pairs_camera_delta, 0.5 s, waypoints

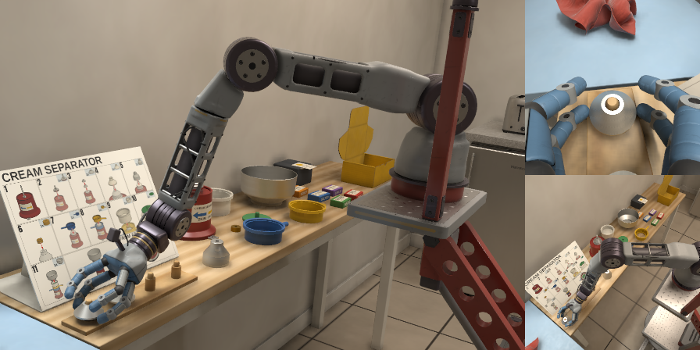R -345 255 1242, -56 63 -53, -79 -22 57, 57, tips 18 -36 147, 18 37 147, -18 36 147, -18 -37 147. Base. Camera 624, 8 -97 -25

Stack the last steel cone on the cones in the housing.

grip=-18 thumb thumb_x=+0 thumb_y=+9 thumb_z=-1 index index_x=+0 index_y=-11 index_z=-1 middle middle_x=+0 middle_y=-11 middle_z=-1 ring ring_x=+0 ring_y=+11 ring_z=-1 | base forward=+0 left=+0 turn_left=+0.0
